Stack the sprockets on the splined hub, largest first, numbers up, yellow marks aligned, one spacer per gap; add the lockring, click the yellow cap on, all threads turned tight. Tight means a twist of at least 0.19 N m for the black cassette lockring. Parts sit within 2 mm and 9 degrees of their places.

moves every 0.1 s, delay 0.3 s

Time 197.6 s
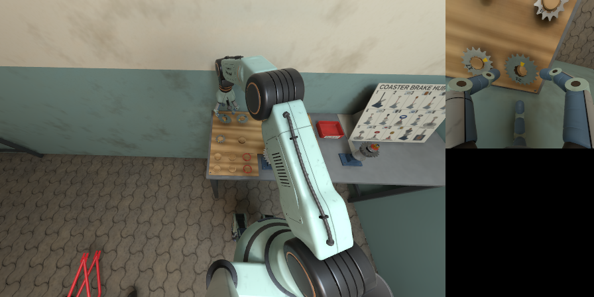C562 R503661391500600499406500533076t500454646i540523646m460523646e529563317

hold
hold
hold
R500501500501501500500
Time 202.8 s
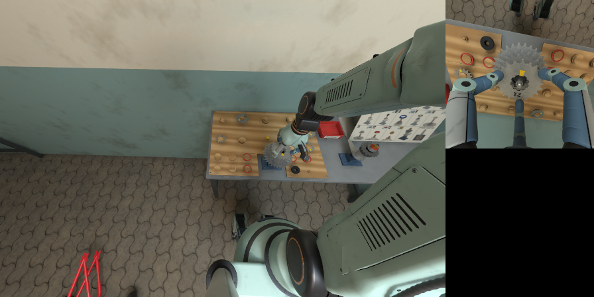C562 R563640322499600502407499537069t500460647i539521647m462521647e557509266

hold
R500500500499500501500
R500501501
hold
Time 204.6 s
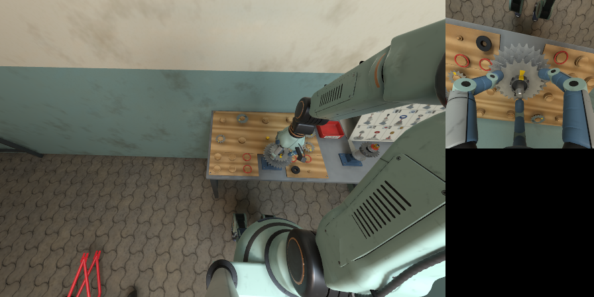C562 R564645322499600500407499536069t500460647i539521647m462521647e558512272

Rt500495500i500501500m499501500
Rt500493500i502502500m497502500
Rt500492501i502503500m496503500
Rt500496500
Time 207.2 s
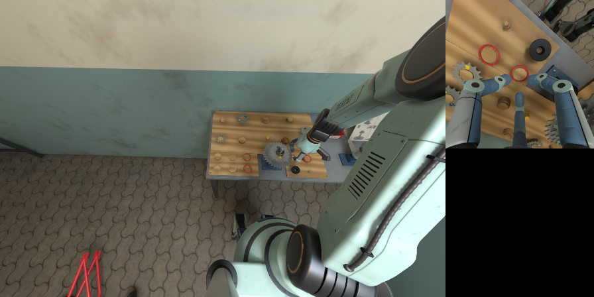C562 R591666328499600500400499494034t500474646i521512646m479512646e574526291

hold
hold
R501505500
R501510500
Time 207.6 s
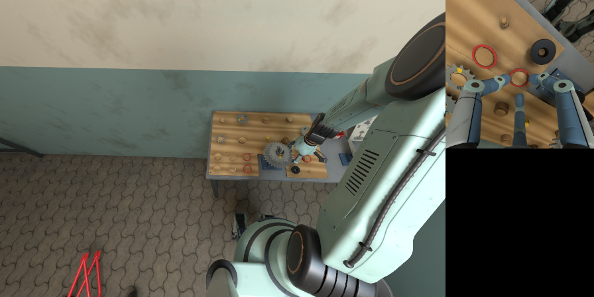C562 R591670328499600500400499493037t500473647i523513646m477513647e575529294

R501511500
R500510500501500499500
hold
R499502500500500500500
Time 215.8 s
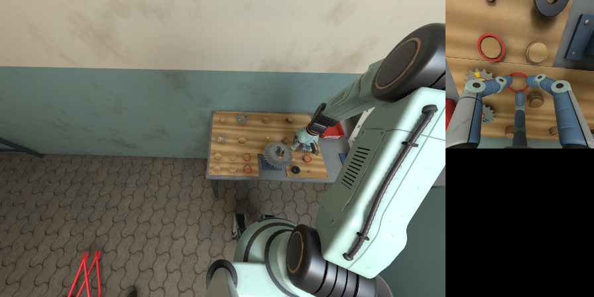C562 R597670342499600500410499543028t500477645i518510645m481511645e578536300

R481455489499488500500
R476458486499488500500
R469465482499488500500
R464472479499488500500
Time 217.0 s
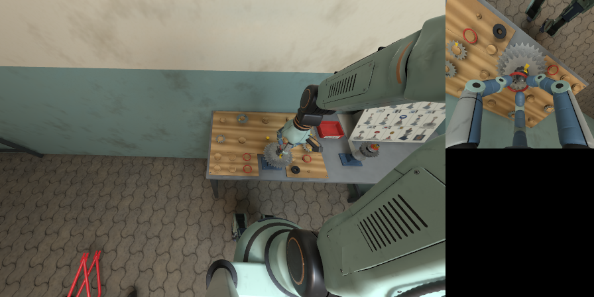C562 R563636322500600499400500494028t500477645i518510645m481511645e557509265

R500503500
hold
hold
hold
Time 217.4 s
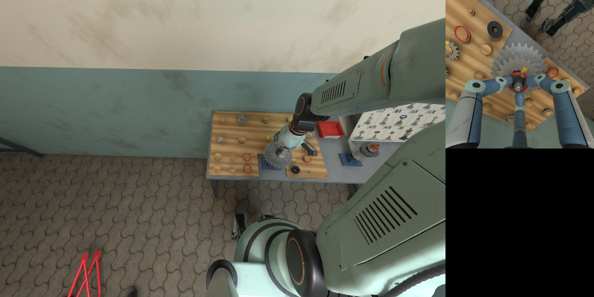C562 R563642322499600499400499494027t500477645i518510645m481511645e557510269

R500501500500500499500
R499502500499500498500
R499502500
R499502500
hold
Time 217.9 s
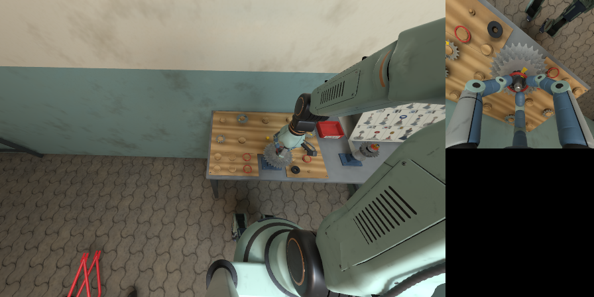C562 R563642322500600499400500494027t500477645i518510645m481511645e557510269

R500501500
hold
hold
hold
R500501500
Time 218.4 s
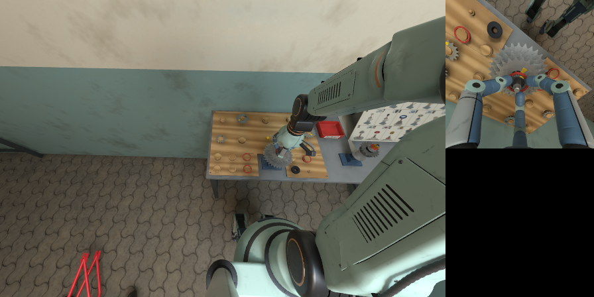C562 R563643322501600498400501494028t500477645i518510645m481511645e557511270

Rt500501500i499500500m500499500
Rt500497501i504502501m496502501
Rt500494501i507504501m493503501
Rt500494501i508504501
hold
Rm498501501
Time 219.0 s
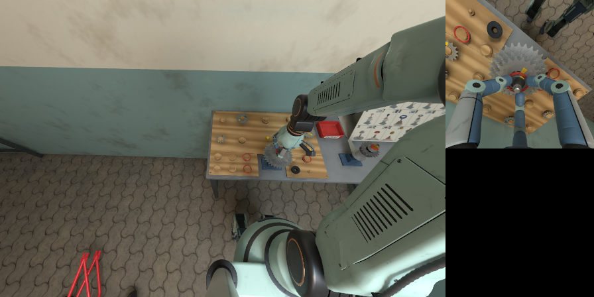C562 R563643322501600498400501494028t500477646i518511645m481511645e557511270

hold
hold
R500494500t500488500i511506500m490506500
R501488501t500485500i513508501m487508500
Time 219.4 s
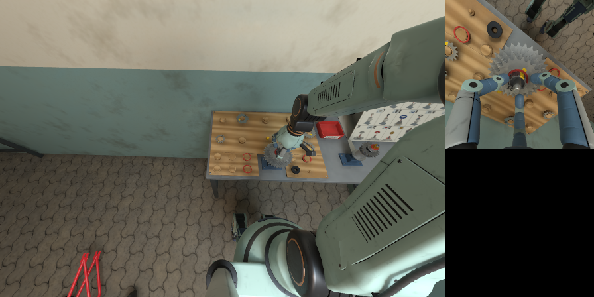C562 R563643322501600498400501494042t500471647i525515646m475514646e557511270

R504483503500499500500
R510480507500498500500i506504500
R524486518500495500500
R536494528500491500500t500499500
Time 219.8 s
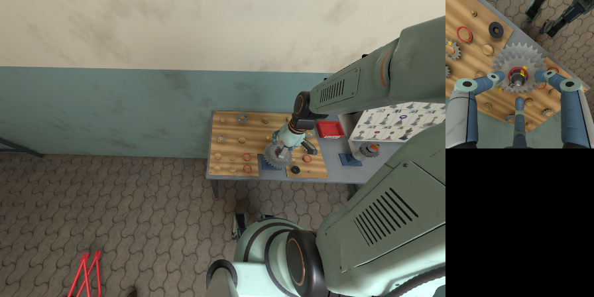C562 R563639322501600498400501493064t500460647i535520647m466520647e557510268

R542500533500489500500
R543502533501489500500
R543504532501489500500
R543506532501489500500
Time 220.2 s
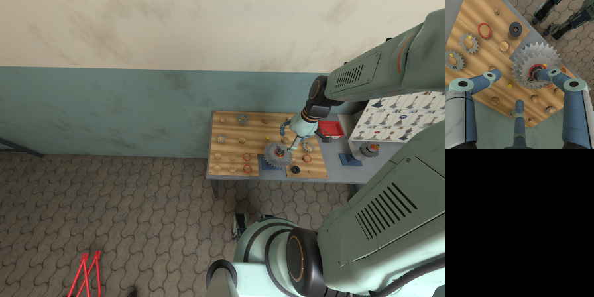C562 R574634331501600498401500483072t500456647i538522647m462522647e559511270

R542509533500489499500
R542511532500488499500
R541515532501488500500
R540519531501489500500
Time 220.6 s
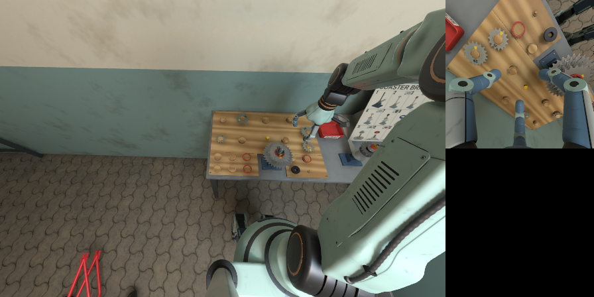C562 R593636346500600499405499467073t500456647i538522647m462522647e567518281

R538526529501489500500
R534532526501489500500
R527540521501489500500
R519544516502489499500
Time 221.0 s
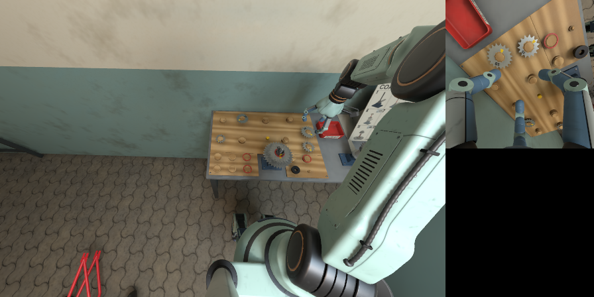C562 R610643359499600499413499452073t500456647i538522647m462522647e578530294

R511540509502493499500
R505531504501497500500
R501521501
R499514500
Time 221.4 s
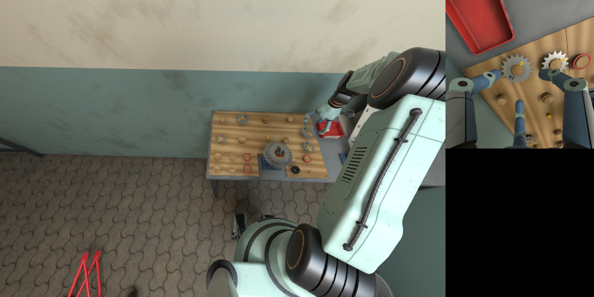C562 R621660368499600500421499438073t500456647i538522647m462522647e587546304

R499507500
hold
hold
hold
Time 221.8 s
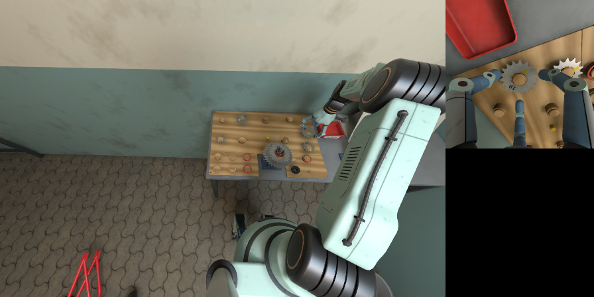C562 R621669368499600500422499437073t500456647i538522647m462522647e589552307

R499506501500499499500
R498511502
R498512502500500500500
R499509501
R500505500
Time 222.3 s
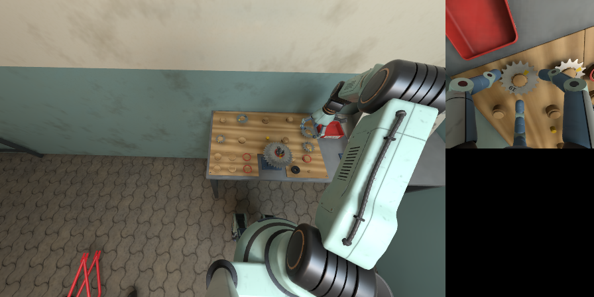C562 R621670368500600500423500437073t500456647i538522647m462522647e589553308

hold
hold
Rt500510500i491495500m509495500
Rt500504499i496497499m505497499
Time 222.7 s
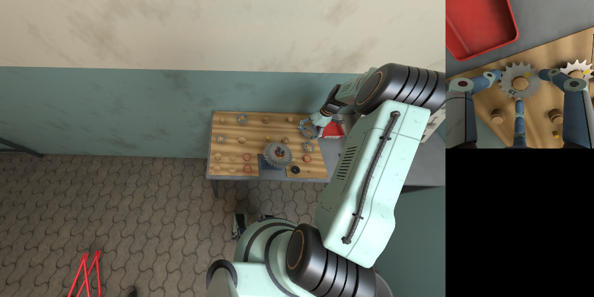C562 R621673369500600500423500437073t500456647i538522647m462522647e589555309

Rt500504500i497498500m504498500
Rt500505500m505497500
Rt500504500i496498500m504498500
Rt500505499i493496499m507496499
hold
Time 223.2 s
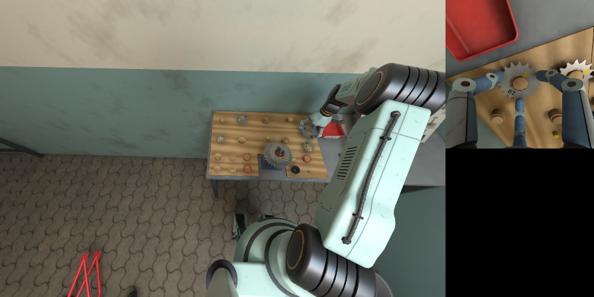C562 R621673369500600500422500437062t500461646i534520646m466519646e589555309

hold
Rt500507499i492495498m508495498
R500499500i491495498
R500498500m509495498
R500495500t500507498m509495497
R500487500
R499479499
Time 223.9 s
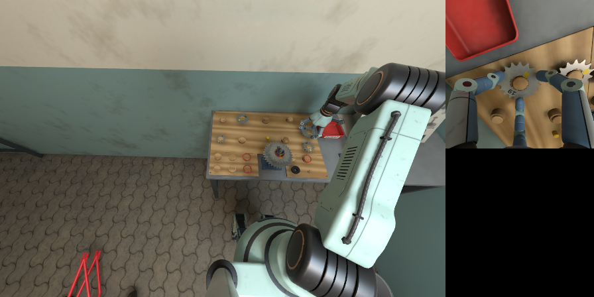C562 R621673369499600500422500437061t500462647i534520647m467519647e589555309

R496466496500504500500
R491455493500508500500
R483453487500510500500
R477458482500511500500
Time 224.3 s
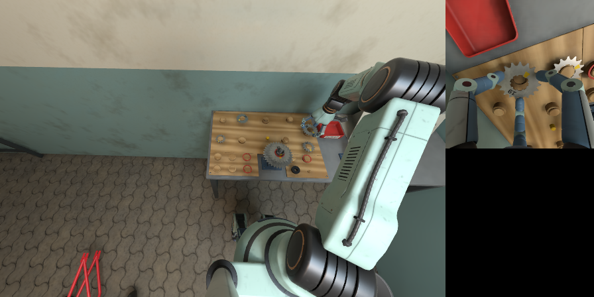C562 R620666368500600500422500437062t500462647i534520647m467519647e588552307

R471463477499511500500
R466469473499511501500
R462475471499511501500
R460480469500511500500
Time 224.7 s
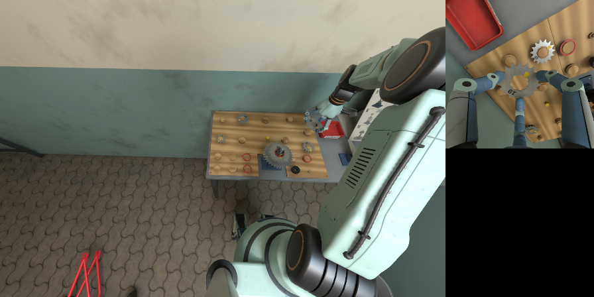C562 R613647362500600501413501450062t500462647i534520647m467519647e582536299

R460485468500511500500
R459489468499510501500
R458492467499511501500
R458494468499511501500
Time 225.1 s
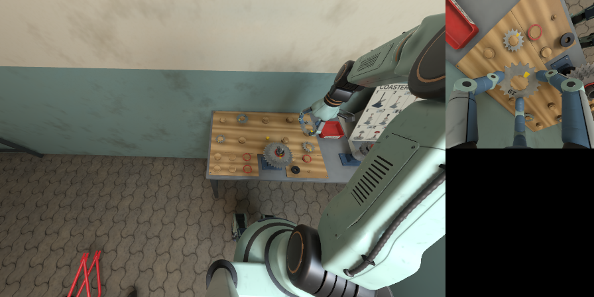C562 R597637349501600501406501465062t500462647i534520647m467519647e572522286

R457495467499511501500
R459498468500510501500
R462506470500510501500
R468513474499509501500
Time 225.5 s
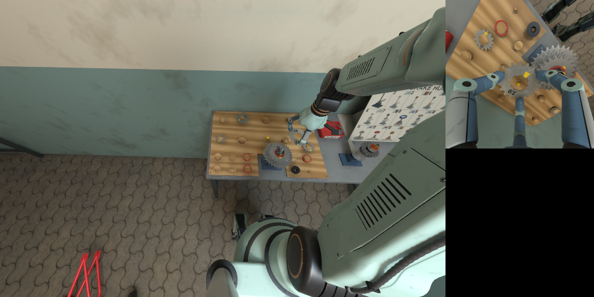C562 R579633335500600501402501481062t500462647i534520647m467519647e563513273

R481517485499506501500
R493518496
R499513500
R500507500
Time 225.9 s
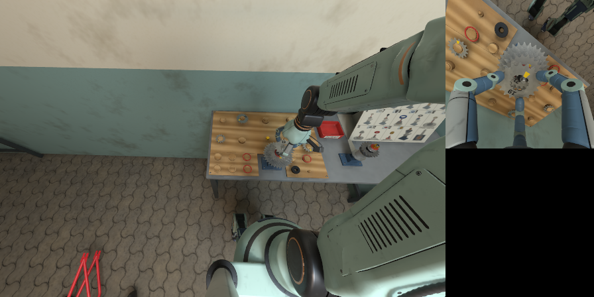C562 R564636323500600501400500495062t500462647i534520647m467519647e557509265

hold
hold
hold
R501501501500499500500
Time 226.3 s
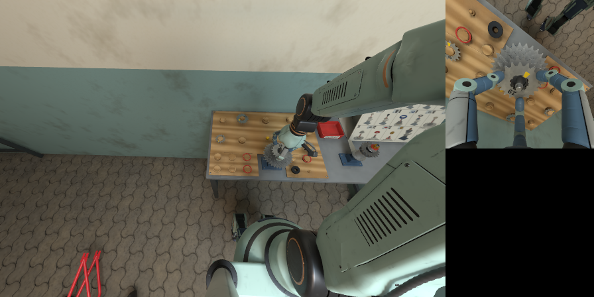C562 R563641322500600500400500496062t500462647i534520647m467519647e557510268

R501502501499499500500
R500502501
R500502501
hold
hold
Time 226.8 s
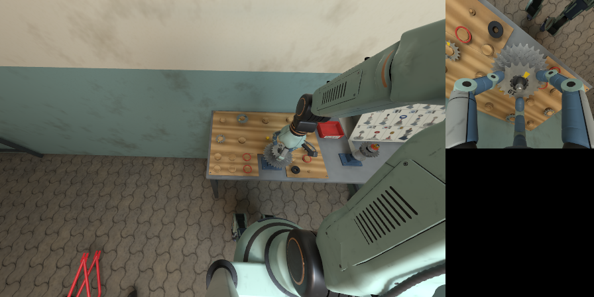C562 R564642322500600500400500495062t500462647i534520647m467519647e557510269

R500500500
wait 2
R500501500
R500503501
R500505501
R500505501
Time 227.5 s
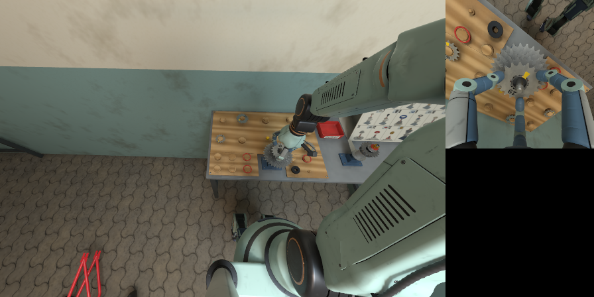C562 R564642322500600499400500495062t500462646i534520647m467520647e557511270

R500505500
R500504500
R500503500
R500502500t500505499i493496498m506496498
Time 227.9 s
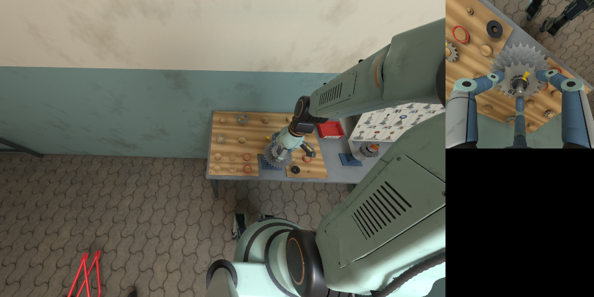C562 R564644323500600499400500495062t500462646i535520647m467520646e558511271

Rt500500499i498499499m501499499
Rt500496500i502501500m496501500
Rt500495500i503502500m495502500
Rt500495501i504502500
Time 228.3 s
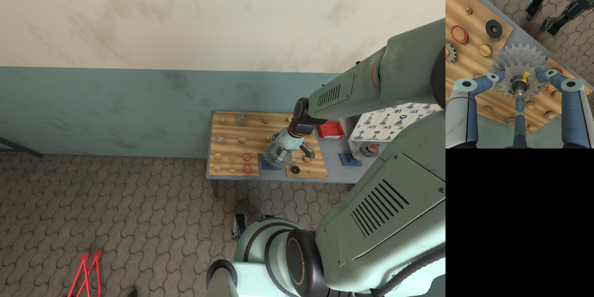C562 R564646322500600499400500495062t500462646i535520647m467520646e558512272

Ri502501500
Rt500499500
hold
hold
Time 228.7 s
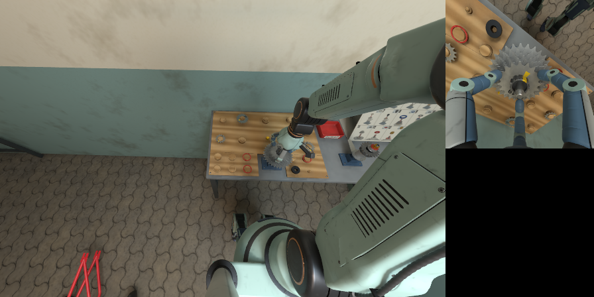C562 R564646322500600499400500495070t500457647i538522647m463521646e558512272

R500494500
R500488500t500506500i495497500m505497500
R502480500t500512500i490494500m510494500
R507475501t500512500i490494500m510494500
R524480503t500512500i489494500m510494500
R542489504t500502499i497498499m503499499
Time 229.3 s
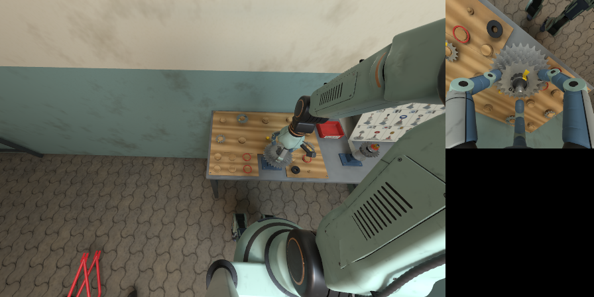C562 R563643322500600500400500495069t500457647i537521647m463521646e557511270

R553498506500499500500t500506498i492496497m507496498
R554506506t500501500i499499500m501500500
R553515505t500505499i495497499m504497499
R550522505t500505499i494497499m506497499
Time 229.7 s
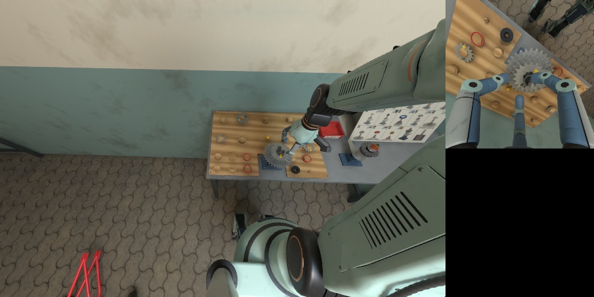C562 R574635324499600500400499495043t500471647i526515647m474515646e560509266

R545531505t500500501i499500500m500500501
R538539504t500502500i497498499m504498499
R528547503500499499500t500497502i504502502m497501502
R518550502m498501501
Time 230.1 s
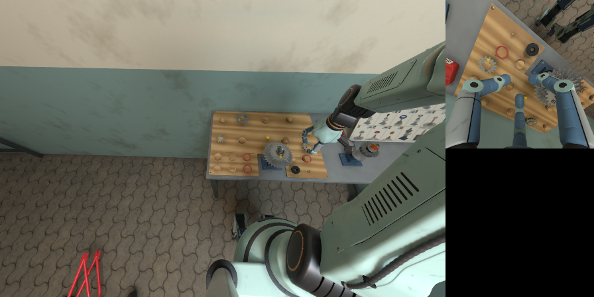C562 R596640326499600500400499494034t500475645i521512645m478513645e569514274

R509543502t500498501
R503532501
R500522500
R499514500501500500500
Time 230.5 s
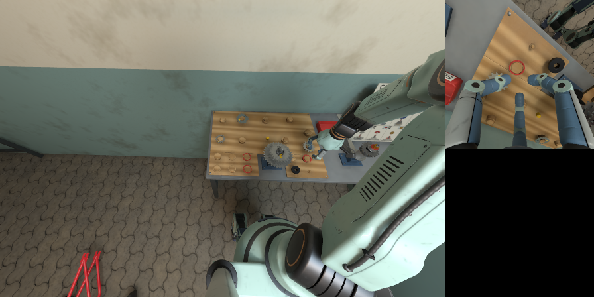C562 R609659328499600499400499493035t500474647i522512646m478513646e581525287

R499507500
hold
hold
hold
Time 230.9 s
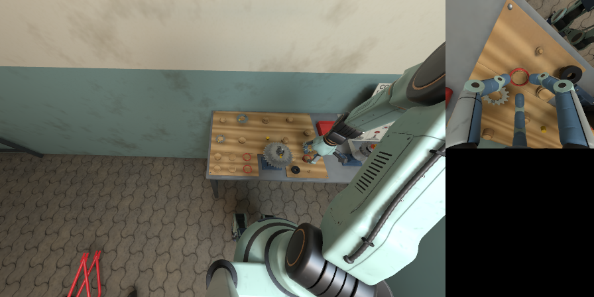C562 R610669328499600500400499493038t500473647i523513647m477513646e585531292

R501506500
R501511501
R500511501
R500509501
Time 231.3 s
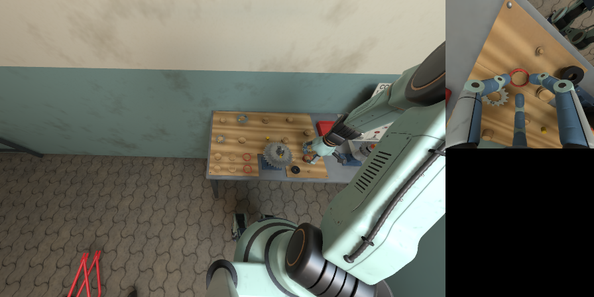C562 R610670328499600500400499493038t500473647i523513647m477513646e585532293

hold
R500502500
hold
Rt500502499i498499499m502499499
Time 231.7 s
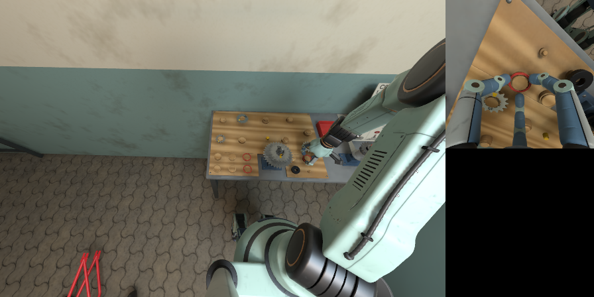C562 R610675328499600500400499493038t500473647i523513647m477513646e586535295

Rt500506498i493496498m506497498
Rt500502500i498499500m501499500
Rt500504499i495497499m504498499
Rt500503499i495497498m505497498
Rt500503499i497498499m504498499
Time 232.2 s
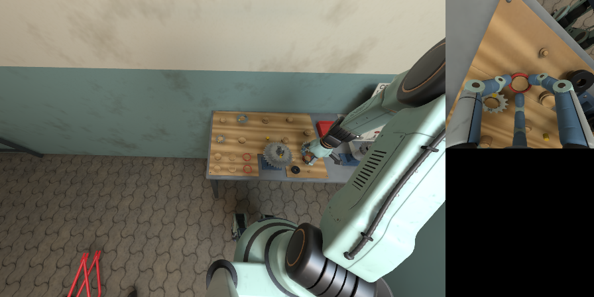C562 R610675328499600500400499493031t500476646i521512646m479512645e586535295

Rt500501500m503499499
Rt500501500m503499499
Ri497499499m503498499
Rt500502500m504498499
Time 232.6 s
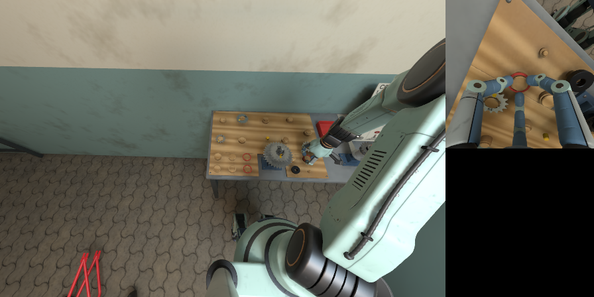C562 R610675328499600500400499493028t500478645i519510645m480511645e586535295

hold
R500500500t500502499
Ri496498499
R500498500t500503499i495498498m505497498
R500496500
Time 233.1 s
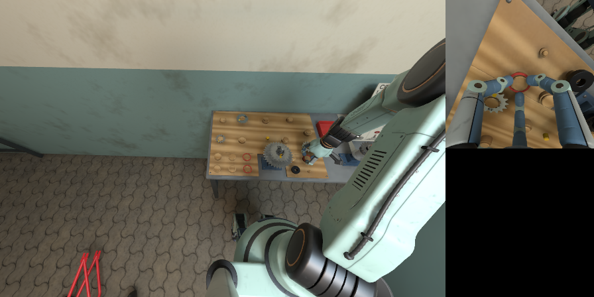C562 R610675328499600500400499493028t500479646i519510645m480511646e586535295

R500491500
R500485500
R498473500
R495458499
